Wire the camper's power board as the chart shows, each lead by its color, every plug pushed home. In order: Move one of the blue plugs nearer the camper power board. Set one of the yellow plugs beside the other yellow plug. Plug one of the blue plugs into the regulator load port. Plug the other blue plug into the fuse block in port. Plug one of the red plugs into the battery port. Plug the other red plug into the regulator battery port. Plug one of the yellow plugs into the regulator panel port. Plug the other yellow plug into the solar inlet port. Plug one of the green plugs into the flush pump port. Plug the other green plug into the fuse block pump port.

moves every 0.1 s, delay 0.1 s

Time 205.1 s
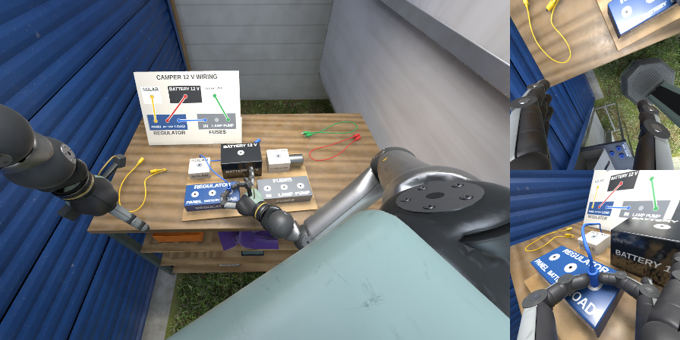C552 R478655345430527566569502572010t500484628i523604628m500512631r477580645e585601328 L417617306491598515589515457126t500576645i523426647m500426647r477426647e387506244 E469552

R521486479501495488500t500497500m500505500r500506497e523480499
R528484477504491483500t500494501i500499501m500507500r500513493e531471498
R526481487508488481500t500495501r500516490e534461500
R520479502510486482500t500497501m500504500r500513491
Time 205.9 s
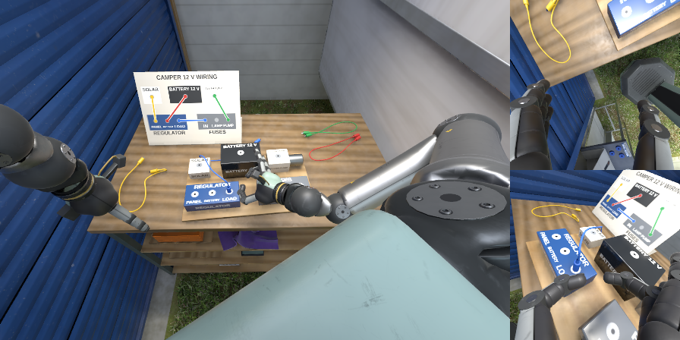C552 R491640347430544556542462583022t500479629i523603629m500519631r477601631e606575327 L417617306491598515589515457126t500576645i523426647m500426647r477426647e386506244 E469552

R499481533507495492500
R500482531505495492500r500502498
R502485530503496492500r500503497
R503487529502497492500r500504496
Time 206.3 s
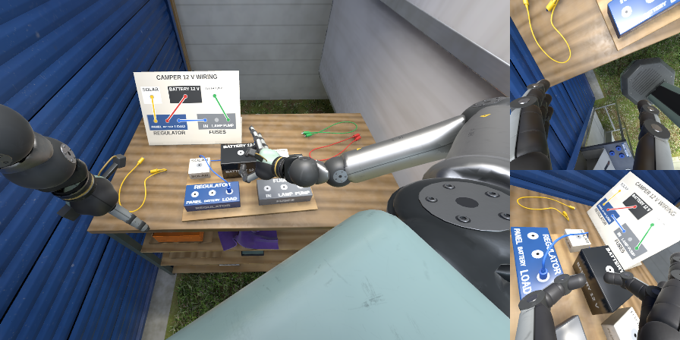C552 R491632364431548554529449581023t500479629i523603629m500519631r477598633e611563325 L417617306491598515589515457126t500576645i523426647m500426647r477426647e386506244 E469552

R503490525500497492500r500504496
R504490525499498491500
R506492525498499490500
R507492526497498489500
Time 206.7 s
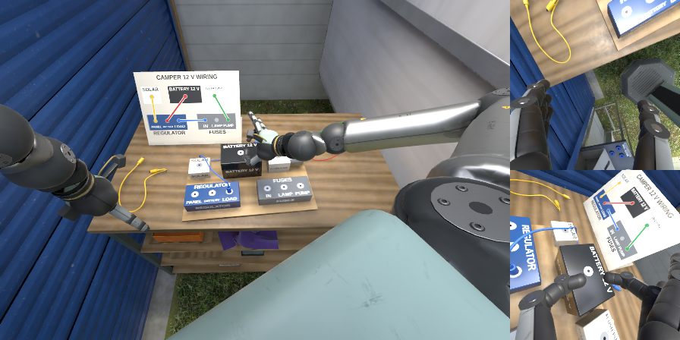C552 R493628375436557552520447583023t500479629i523603629m500519631r477598633e611559326 L417617306491598515589515457126t500576645i523426647m500426647r477426647e386506244 E469552

R508493526495499489500
R509494527494500488500r500504496
R510496527493500487500e481489519
R511496529491501486500e475489522
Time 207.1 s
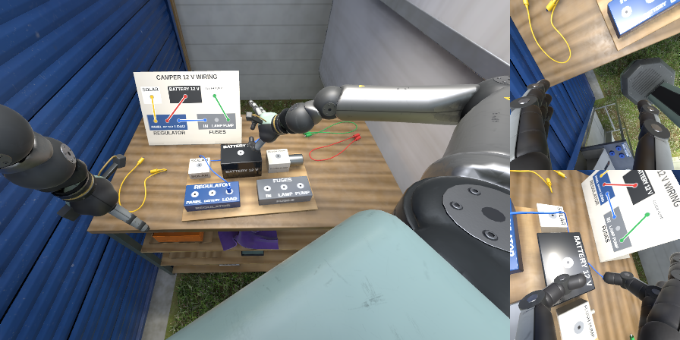C552 R497627386445569547511451586023t500479629i523603629m500519631r477598634e608557329 L417617306491598515589515457126t500576645i523426647m500426647r477426647e386506244 E469552

R513497531490501485500e471489524
R513501530490501484500r500504496
R512502530491502483500
R510506528491501483500
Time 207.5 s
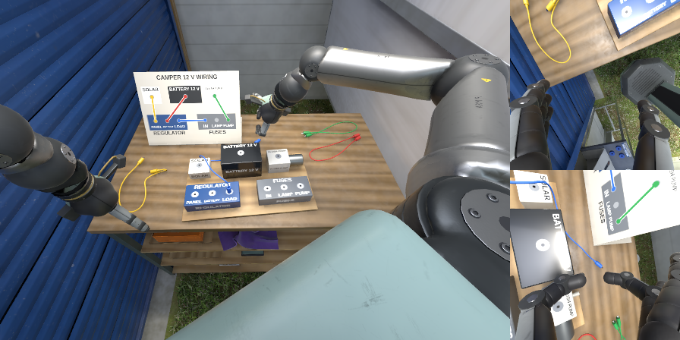C552 R504627402466587535502464593023t500479629i523603629m500519631r477597634e592552341 L417617305491598515589515457126t500576645i523426647m500426647r477426647e386506243 E469552

R507510525492500484500
R505514523494500485500r500504497
R502521520496499485500
R499527518497498485500
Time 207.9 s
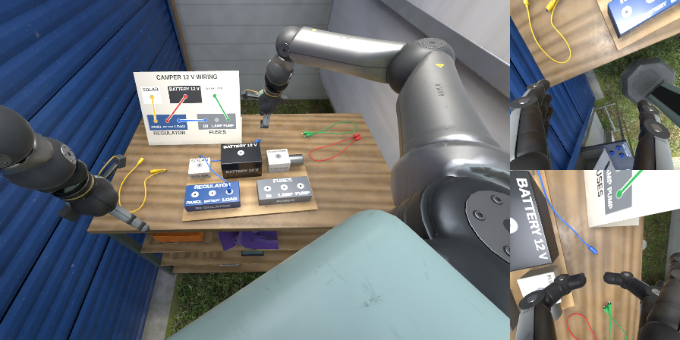C552 R507633411484595526495473596023t500479629i523603629m500519631r477598634e578550347 L417617305491598515589515457126t500576645i523426647m500426647r477426647e387506243 E469552

R495537514498496485500r500504496
R490546510500494486500
R488547507501494488500r500504497
R489541504501494489500e448521498
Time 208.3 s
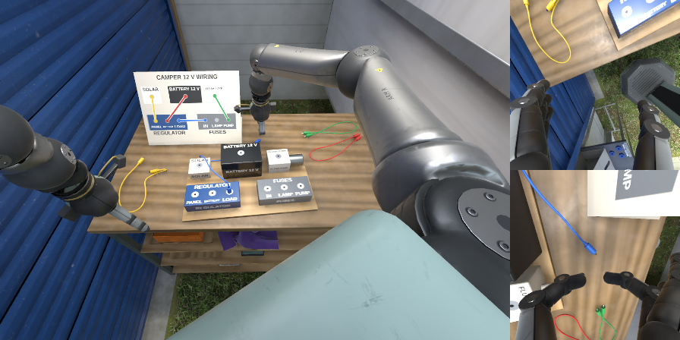C552 R504650417503597522483479596023t500479629i523603629m500519631r477599632e555555352 L417617305491598515589515457126t500576645i523426647m500426647r477426647e387506243 E469552

R492530502501495492500e459518496
R495520501502497495500e472514496
R499510500
R500502499
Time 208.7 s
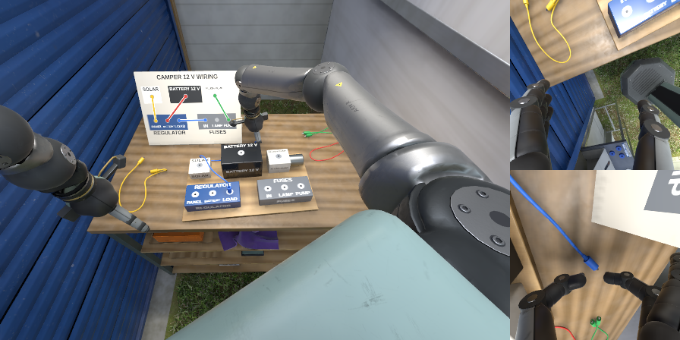C552 R502662419512596524475479595023t500479629i523603629m500519631r477603629e538563350 L418617305491598515589515457126t500576645i523426647m500426647r477426647e387506243 E469552

hold
hold
hold
R503505499
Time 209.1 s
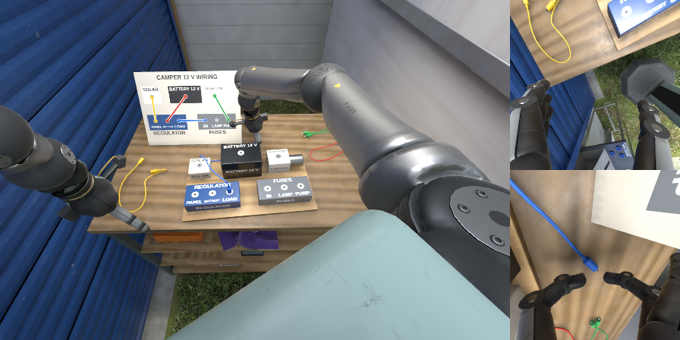C552 R502663419512596524475479595023t500479629i523603629m500519631r477603629e538563351 L418617305491598515589515457126t500576645i523426647m500426647r477426647e387506243 E469552

R506512501499499500500
R505515501
R502513500
R501512498
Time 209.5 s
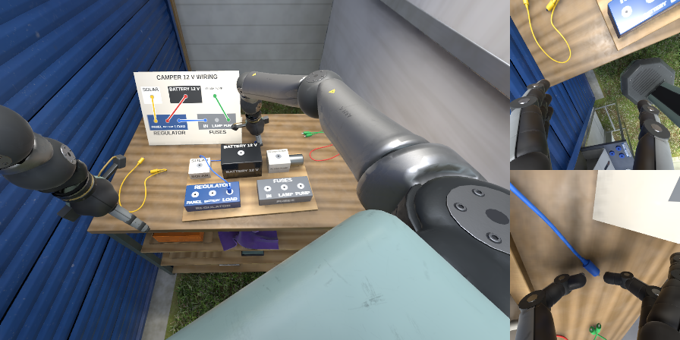C552 R503669420512597523475480595023t500479629i523603629m500519631r477603629e536567350 L418617305491598515589515457126t500576645i523426647m500426647r477426647e387506243 E469552

R500510498
R500508498
R501505498
R501503498
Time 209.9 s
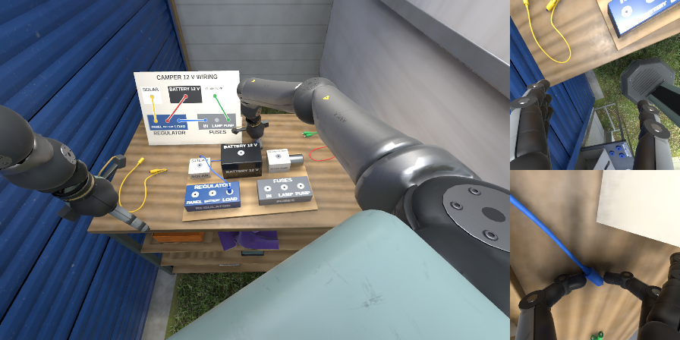C552 R503672420511597523475480595022t500479628i523603629m500519631r477603629e534570349 L418617305491598515589515457126t500576645i523426647m500426647r477426647e387506244 E469552

hold
hold
Rt500502501m500496500
Rt500504501m500495500
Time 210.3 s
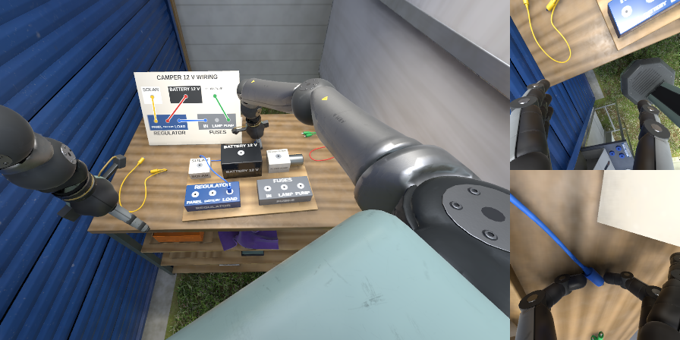C552 R503672420512597523475480595022t500480628i523603629m500519631r477603629e533570349 L417617305491598515589515457126t500576645i523426647m500426647r477426647e387506244 E469552

Rm500495500
Rt500504501m500495500
R501501499t500499501m500499500
Rt500503498i500498502m500491495r500497503
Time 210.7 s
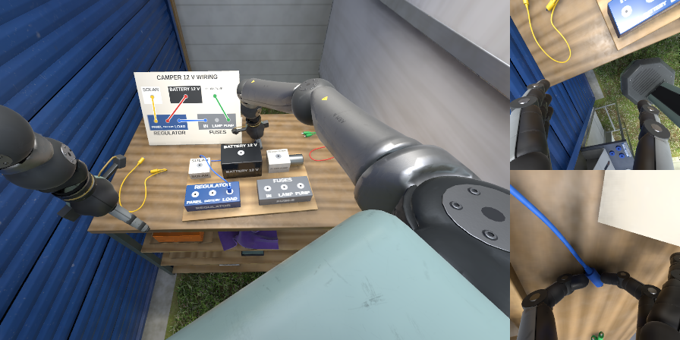C552 R503672420512597523475480595014t500483628i523603629m500515631r477603629e533570349 L417617305491598515589515457126t500576645i523426647m500426647r477426647e387506244 E469552

Rt500508495i500496504m500483489r500494505
Rt500513493i500494505m500478485
R501501499i500494505m500483488r500494505
Rt500514493i500494505m500481488r500494505
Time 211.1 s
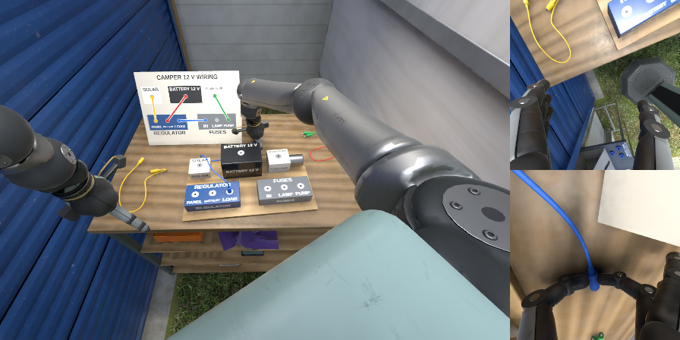C552 R503673420512597523475480595009t500484627i523599632m500510629r477598633e534570349 L418617305491598515589515457126t500576645i523426647m500426647r477426647e387506243 E469552

Ri500494505r500494505
Ri500493505r500493505
Ri500493505m500480487
R502498500t500513493i500493504
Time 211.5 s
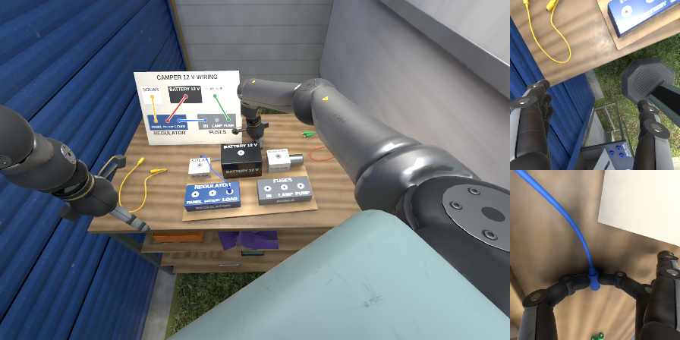C552 R503673420511597523474480595008t500485627i523592638m500511630r477591639e534570349 L417617305491598515589515457126t500576645i523426647m500426647r477426647e387506244 E469552

R506494502i500494504r500496502
R512493506500496500500t500511494i500495503m500481488r500495503
R519493510500489500500t500508496i500494503m500486492r500494503
R525495513499483500500t500505498i500496502m500491495r500494503
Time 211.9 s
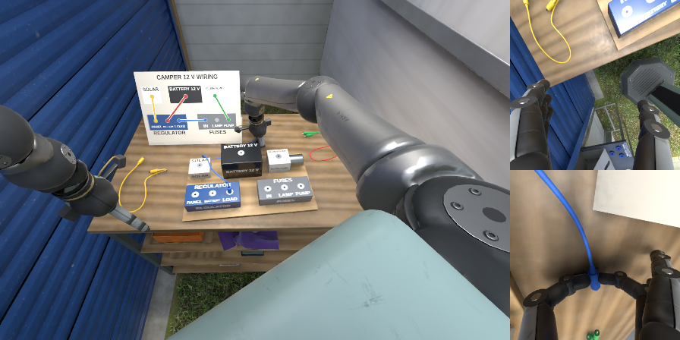C552 R507671422511597524470480593008t500485628i523585642m500511630r477586641e536569349 L418617305491599515589515457126t500576645i523426647m500426647r477426647e387506243 E469552

R527497514499480500500t500506497m500490494
R524500513500479500500t500507496i500498501m500488492r500496502
R520504510500480499500t500509495m500485491r500497501
R515505507500484499500t500510494m500483489r500497501
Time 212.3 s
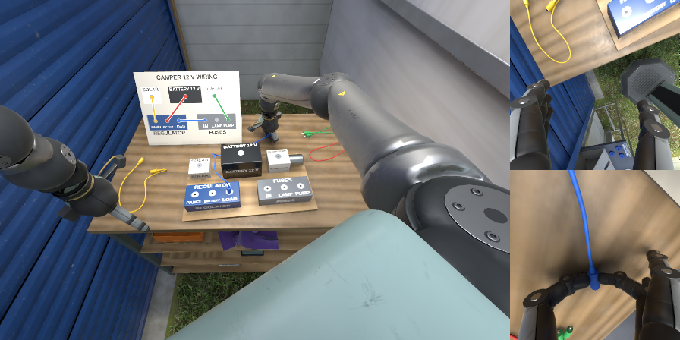C552 R518671430503597525441482579008t500485628i523581644m500511630r477580644e544568350 L417617305491598515589515457126t500576645i523426647m500426647r477426647e387506243 E469552

R507503503500489500500t500512493m500481487
R504501500501494500500t500511493i500499500m500482488r500498501
Rt500509495m500485491
R502500498500500500500t500510494i500499500m500483489
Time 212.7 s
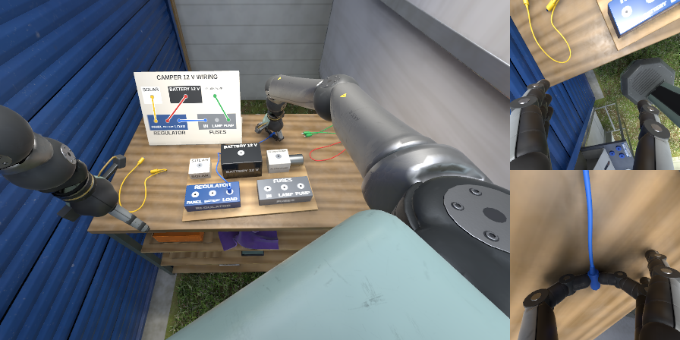C552 R520672431500597525432482571008t500485627i523579645m500511630r477577645e546568351 L418617305491598515589515457126t500576645i523426647m500426647r477426647e387506243 E469552

Rt500511494i500498501m500481488
Rt500512493m500479486
Rt500506497i500499500m500489494
Rt500499500i500501500m500499500
Ri500501500m500501500
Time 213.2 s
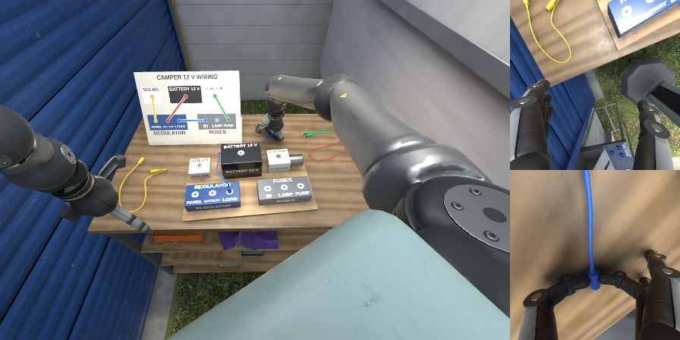C552 R520672431500597525432482571008t500485627i523579645m500511630r477577646e546569351 L417617305491598515589515457126t500576645i523426647m500426647r477426647e387506243 E469552

R501500498t500499500
Rt500499500m500501500
Rt500498500i500499500m500501500
Rt500494501i500501499m500505500r500502499
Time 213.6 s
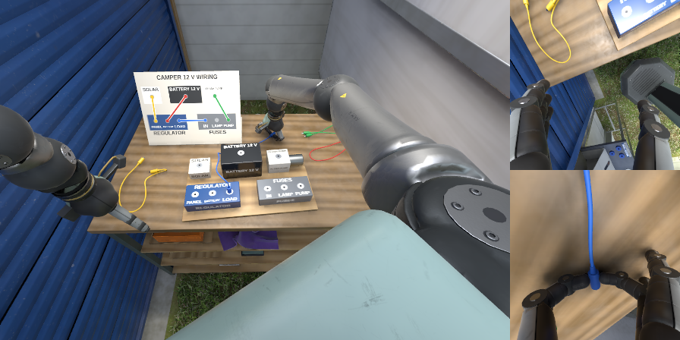C552 R520673431500597525432482571011t500484627i523580645m500513630r477577646e546569350 L417617305491598515589515457126t500576645i523426647m500426647r477426647e387506243 E469552

Rt500492501i500510494m500508500r500513493
Rt500491502i500520487r500514492
Rm500503500r500514492
Rt500493503i500513491r500513491
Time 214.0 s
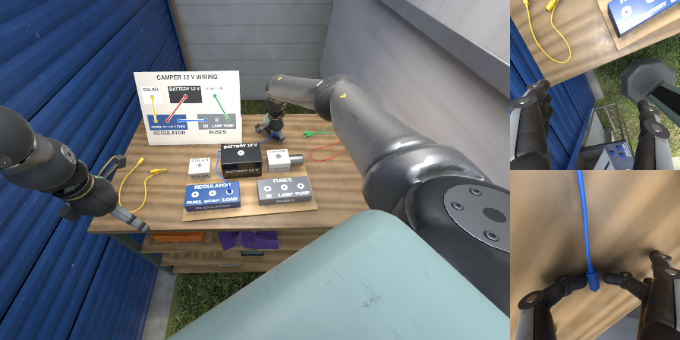C552 R520672431500597525432482571023t500479627i523592637m500520630r477588640e546569350 L418617305491598515589515457126t500576645i523426647m500426647r477426647e387506243 E469552

Ri500507495r500511492
Rr500509493
R500500497t500495504r500506495
R500496497500500499500i500502498
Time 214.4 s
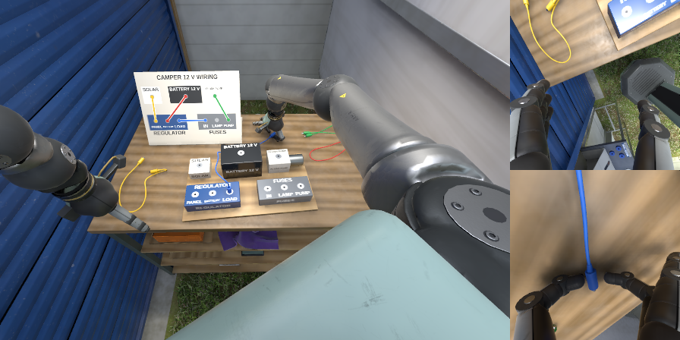C552 R520672432500597525432482571025t500477627i523601631m500520630r477599632e545569350 L418617305491598515589515457126t500576645i523426647m500426647r477426647e387506243 E469552

R500490497501500498500t500496504
R500487497504501496500
R500488497508501493500t500504499
R498491496510501490500t500506498
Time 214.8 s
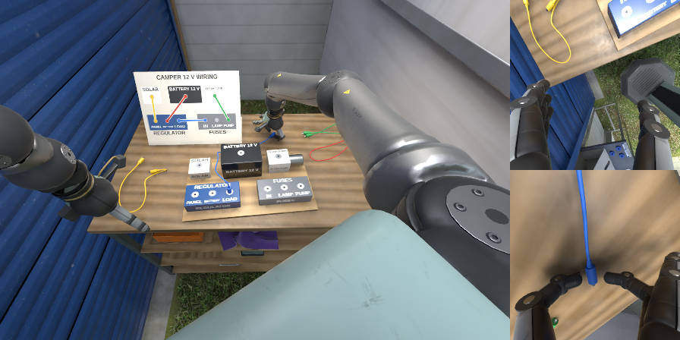C552 R520669431505596529432482571029t500473631i523601631m500520630r477602629e549564351 L418617305491598515589515457126t500576645i523426647m500426647r477426647e387506243 E469552

R498492495511501488500e491494501
R497493496511501488500e486495500
R498496496511501489500
R498498497509501491500
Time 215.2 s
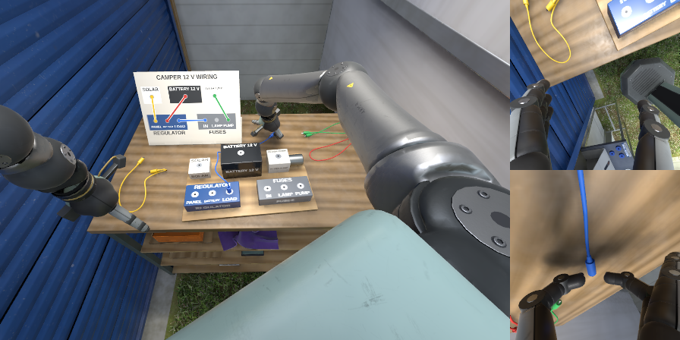C552 R520666430521588543430482569024t500478629i523601631m500520630r477602629e546562351 L418617305491598515589515457126t500576645i523426647m500426647r477426647e387506243 E469552

R500498497507501492500
R500498498505500495500
R500499498502500498500
R500499498
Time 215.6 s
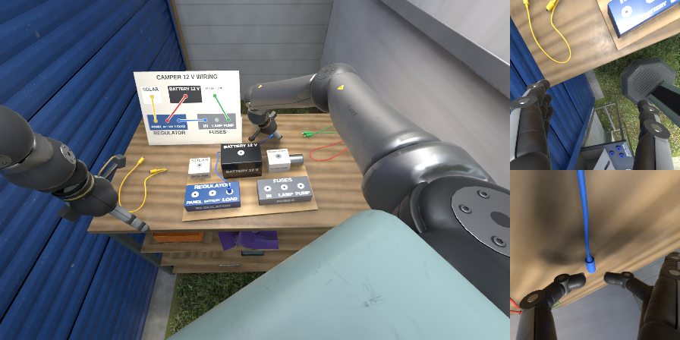C552 R520666430529581551429483568023t500478629i523601631m500520630r477602629e543563351 L418617305491598515589515457126t500576645i523426647m500426647r477426647e387506243 E469552

hold
hold
hold
R501503499503501497500
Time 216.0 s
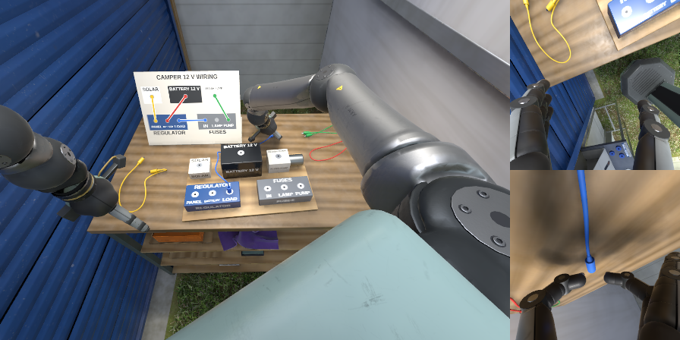C552 R520666430529581551429483568023t500478629i523601631m500520630r477602629e543563351 L418617305491598515589515457126t500576645i523426647m500426647r477426647e387506243 E469552

R502507499506501495500
R501511499505501495500e488518495
R501511499e490519496
R501510498501500499500
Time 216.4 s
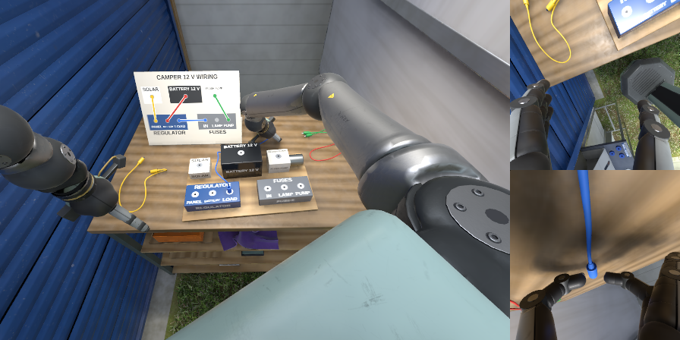C552 R520669430535576555429483568023t500478629i523601631m500520630r477602629e539567350 L418617305491598515589515457126t500576645i523426647m500426647r477426647e387506243 E469552

R501507499
R500503499
R500503499
hold
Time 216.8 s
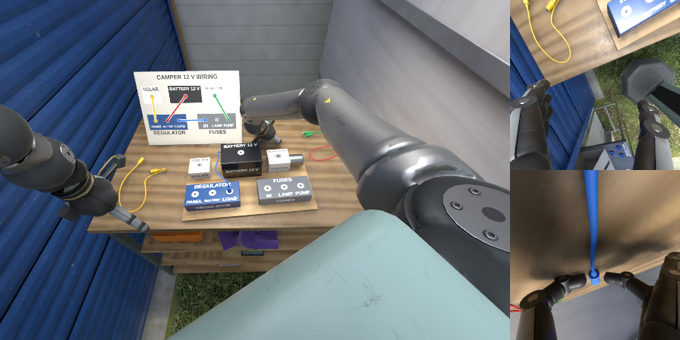C552 R520671431535575556429483568023t500479628i523601631m500520630r477602629e538571350 L417617306491598515589515457126t500576645i523426647m500426647r477426647e387506244 E469552

hold
Rt500499501i500502498m500499500
R500502499t500502501m500495500
hold
R500501499t500503501m500495500
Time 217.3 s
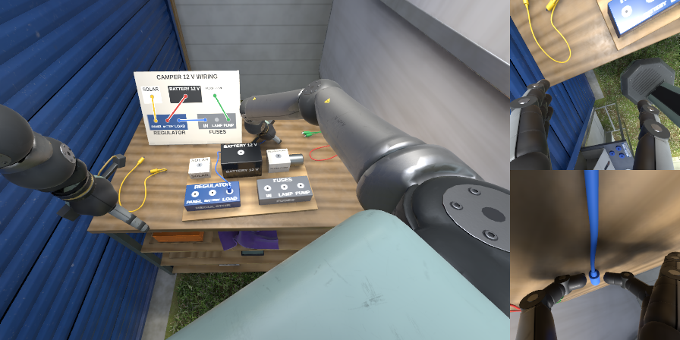C552 R520671431535575555429483568020t500480628i523600631m500518630r477602629e538570350 L417617306491598515589515457126t500576645i523426647m500426647r477426647e387506244 E469552

R499501499t500503501m500495500
Rt500503500m500495500
Rt500503500m500495500
Rt500503500m500495500
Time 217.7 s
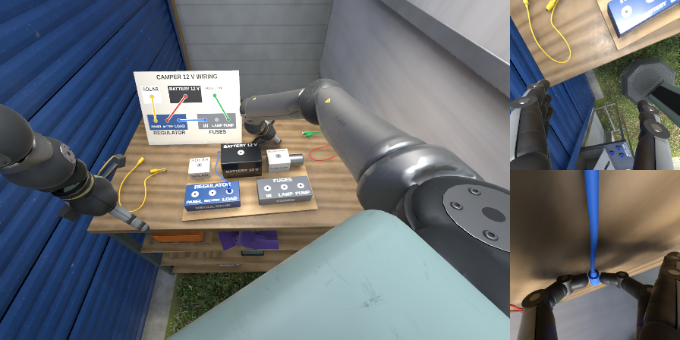C552 R520671430535575556429483568012t500483628i523600631m500512631r477602629e538570350 L417617305491598515589515457126t500576645i523426647m500426647r477426647e387506243 E469552

Rt500501500i500502498m500496498
Rt500506497i500499500m500488492r500496503
Rt500511493i500497503m500480485r500494505
Rt500513492i500494504m500479485r500494505
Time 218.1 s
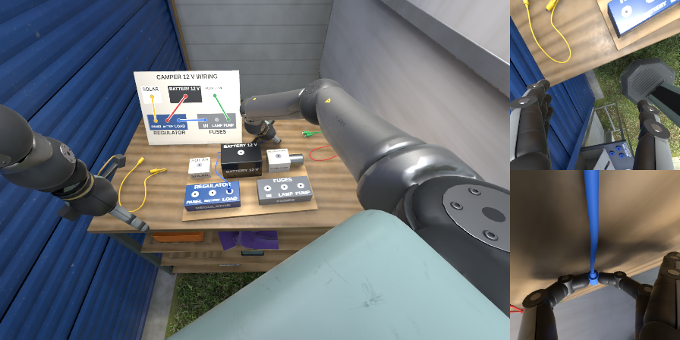C552 R520671431535575556429483568009t500484628i523598633m500510630r477601630e538570350 L417617305491598515589515457126t500576645i523426647m500426647r477426647e387506243 E469552

Rt500514492i500494504m500478485r500494505
Ri500494504r500494505
Rt500514492i500493504r500493505
Ri500493504r500493504
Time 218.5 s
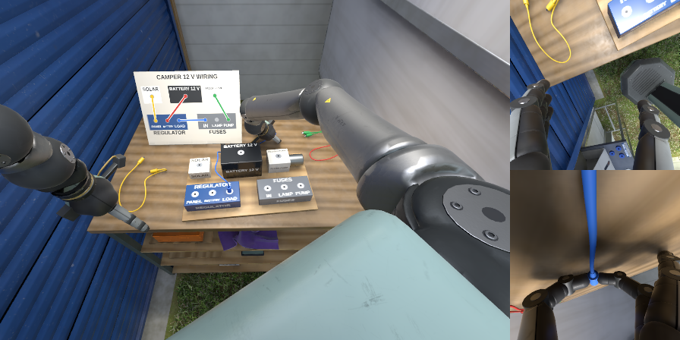C552 R520671430535575556429483568009t500484628i523592637m500510630r477595636e538570350 L417617305491598515589515457126t500576645i523426647m500426647r477426647e387506243 E469552

Ri500493504r500493504
Ri500506496r500507495
Ri500513490r500513490
Rr500513490
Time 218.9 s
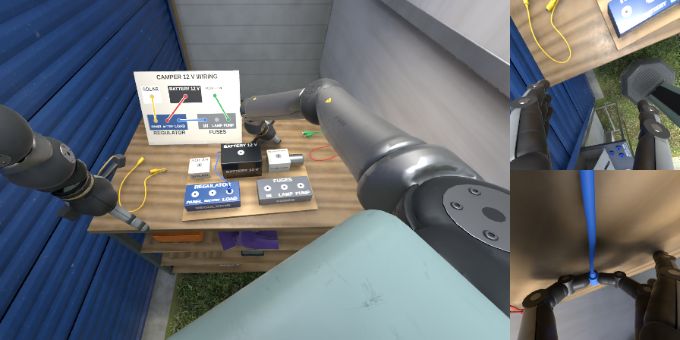C552 R520671431535575556429482568009t500484628i523590638m500510630r477591638e538570350 L417617305491598515589515457126t500576645i523426647m500426647r477426647e387506243 E469552

Ri500513490r500510492
Ri500506495r500505496
Rr500503498
hold
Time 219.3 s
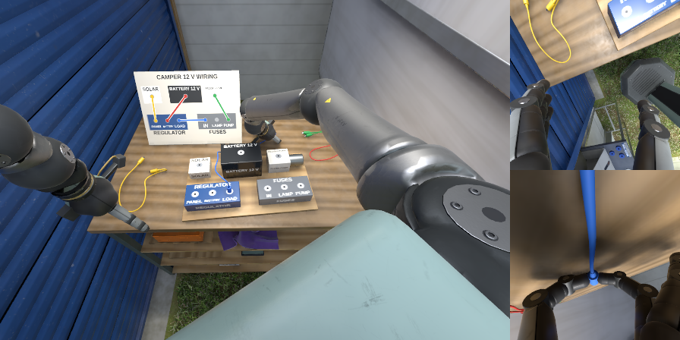C552 R520671431535575556429483568009t500484628i523604628m500510630r477604628e538570350 L417617305491598515589515457126t500576645i523426647m500426647r477426647e387506243 E469552

hold
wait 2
R501492498
R500482498
R499471497502501503500
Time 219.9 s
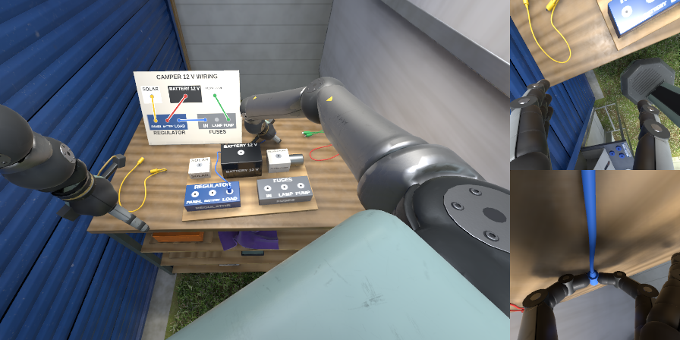C552 R520669430535575556429483568009t500484629i523604628m500510631r477604628e539569350 L418617305491598515589515457126t500576645i523426647m500426647r477426647e387506243 E469552

R498466494504501506500
R498464492506501510500
R496467490507501513500e535477501
R494467489509502515500e535479499
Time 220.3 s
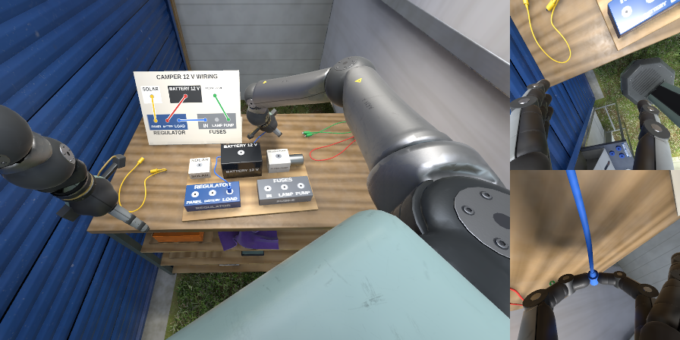C552 R518654427525575561433467567009t500484629i523604628m500510631r477604628e555558352 L418617305491598515589515457126t500576645i523426647m500426647r477426647e387506243 E469552

R493465487510502518500
R492464485510502520500
R492460484510502522500
R491459484509501523500
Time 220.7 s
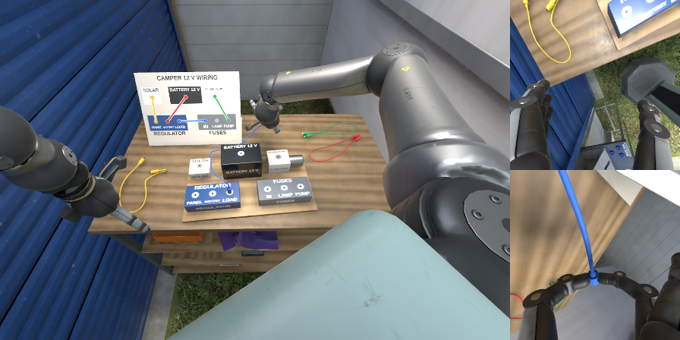C552 R515641422508570570447443563009t500484629i523604628m500510631r477604628e569553349 L417618305491599515589515457126t500576645i523426647m500426647r477426647e387506244 E469552

R491460483509501523500e541494483
R490461483508501524500e539497483
R489463482507500524500e537500480
R488463482506499525500e536503478
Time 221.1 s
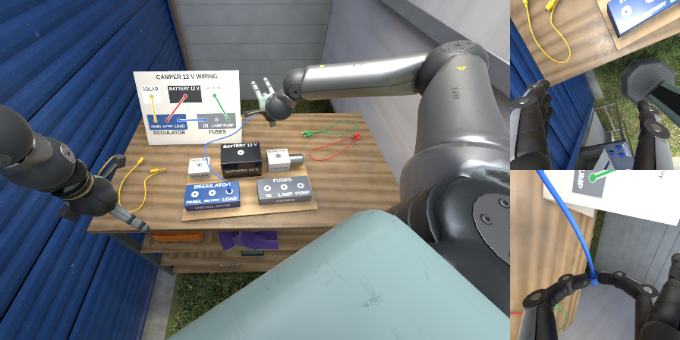C552 R510621415483559579476420555009t500484629i523604628m500510631r477604628e593549340 L417617305491598515589515457126t500576645i523426647m500426647r477426647e387506243 E469552

R488466481505499526500e533506479
R489469481504498525500e528505479
R488469480504498525500
R488471480503497525500
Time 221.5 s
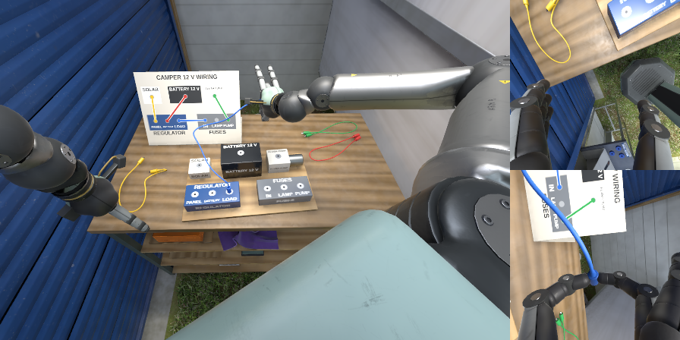C552 R505609408465546582504413550008t500484629i523604628m500510631r477604628e603551333 L417617305491598515589515457126t500576645i523426647m500426647r477426647e386506243 E469552

R487473480502496525500
R487474480501496525500
R487475479501495525500
R487478478500495525500
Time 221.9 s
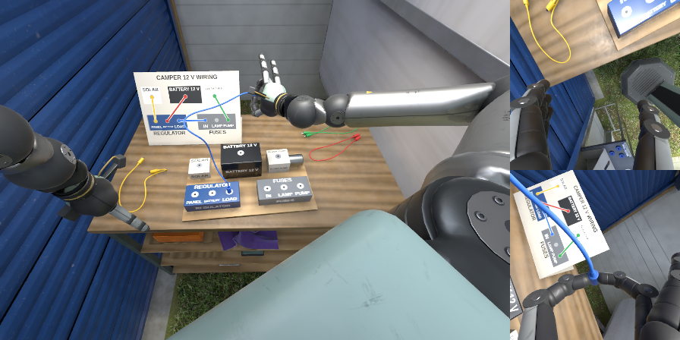C552 R498595399445525580537422550008t500484629i523604628m500510631r477604628e612555325 L417617306491598515589515457126t500576645i523426647m500426647r477426647e386506244 E469552

R488480476499495525500
R489485474498494525500
R492492471496494524500
R496504465493494523500
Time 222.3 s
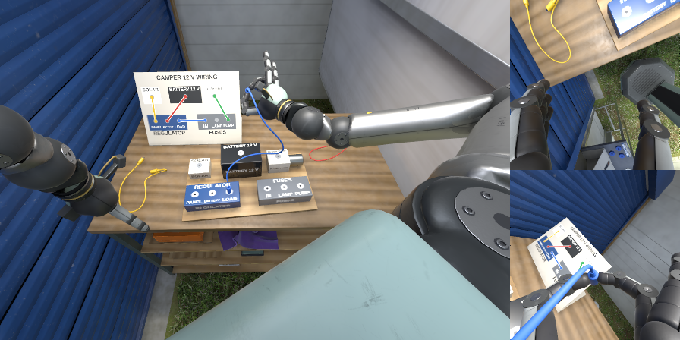C552 R494588388434506575559442557008t500484629i523604628m500510631r477604628e613557324 L417617306491598515589515457126t500576645i523426647m500426647r477426647e386506244 E469552

R501517461490494520500
R508531462489496514500
R513540465488498508500
R515544468488499503500
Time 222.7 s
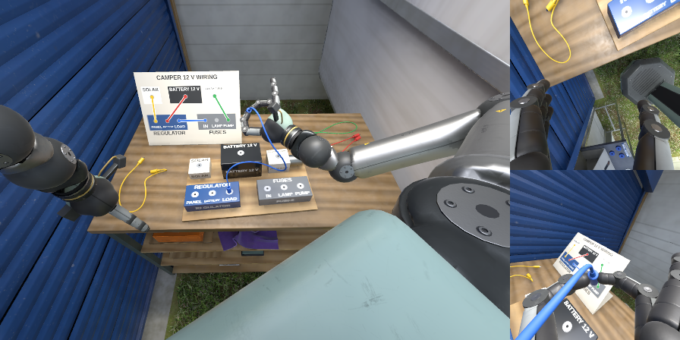C552 R497600372429503570566467568008t500484629i523604628m500510631r477604628e613562323 L417617306491598515589515457126t500576645i523426647m500426647r477426647e386506244 E469552

R516546470488500500500
R515546473487501499500
R514546474484501498500e504507494
R512544476481502496500
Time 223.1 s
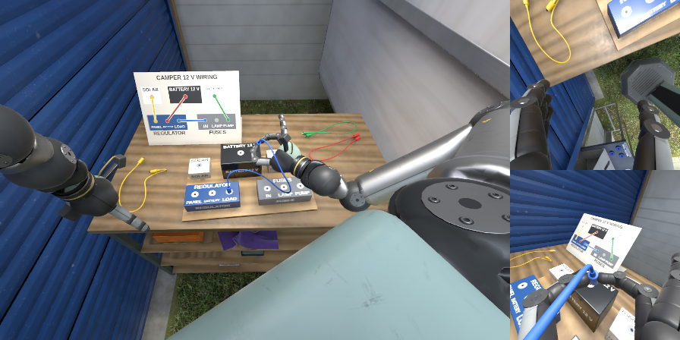C552 R503618362430516569566479572009t500484629i523604628m500510631r477604628e614564322 L417617306491598515589515457126t500576645i523426647m500426647r477426647e386506244 E469552

R511541478480502494500
R507532483483502494500
R505525488485502494500
R503519491488501495500
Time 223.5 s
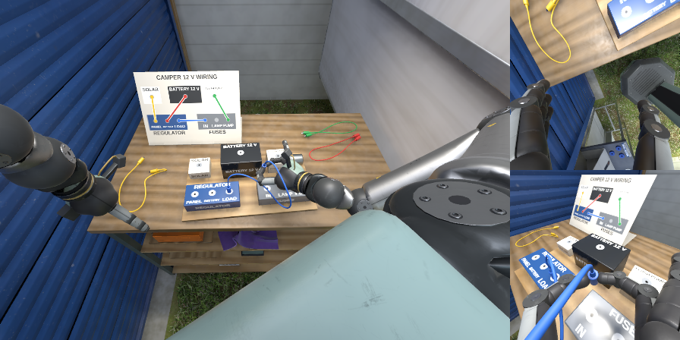C552 R508635354434539564567494574009t500484629i523604628m500510631r477604628e616565319 L417617306491598515589515457126t500576645i523426647m500426647r477426647e386506244 E469552

R503514492491501496500
R502510494493501497500
R501507496495501497500
R501504497
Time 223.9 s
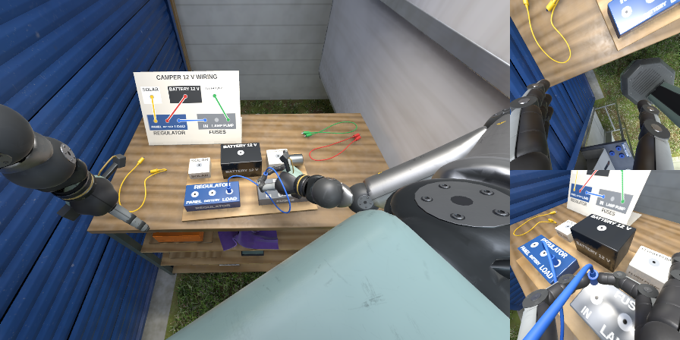C552 R509642351438552559569500573009t500484629i523604628m500510631r477604628e617563318 L417617306491598515589515457126t500576645i523426647m500426647r477426647e386506244 E469552

R500502497498500499500
hold
hold
hold
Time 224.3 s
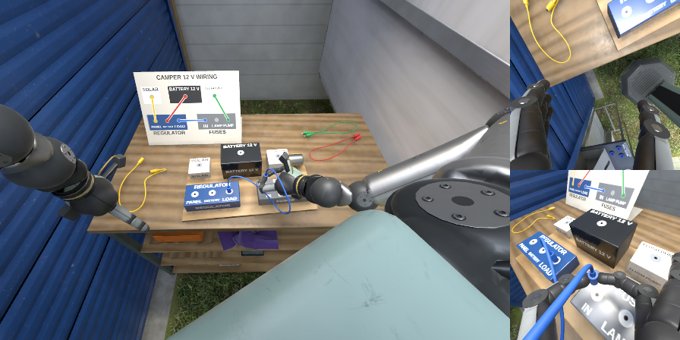C552 R509643351439553558569500573009t500484629i523604628m500510631r477604628e617563318 L417617306491598515589515457126t500576645i523426647m500426647r477426647e386506244 E469552

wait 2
R504505496500500498500
R507511493499500496500
R505513494499500496500
R502512497
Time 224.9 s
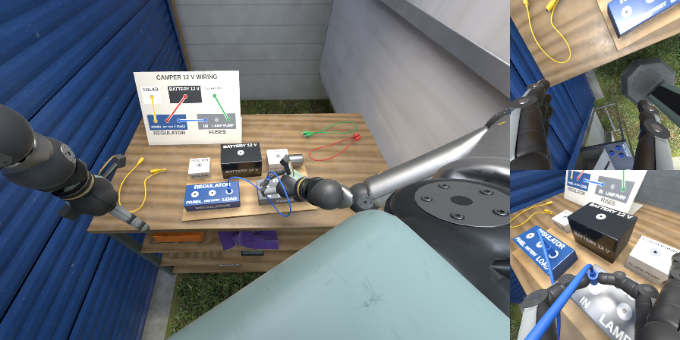C552 R511647349441557557569498573009t500484629i523604628m500510631r477604628e617563318 L417617306491598515589515457126t500576645i523426647m500426647r477426647e386506244 E469552

R500511498
R500509498
R500507499
R500507498
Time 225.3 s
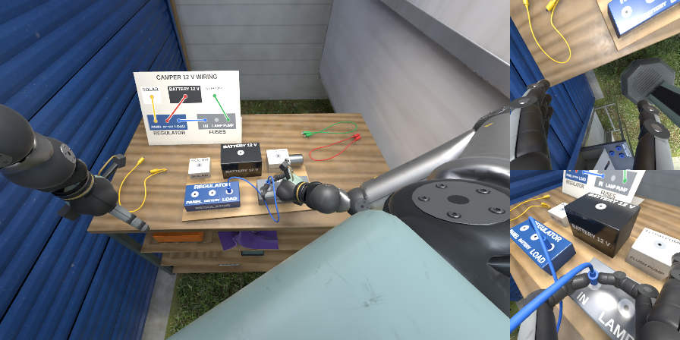C552 R512652349441557557569498573009t500484629i523604628m500510631r477604628e615566320 L417617306491598515589515457126t500576645i523426647m500426647r477426647e386506244 E469552

R500507498
R501507498
R501509498
R501510498
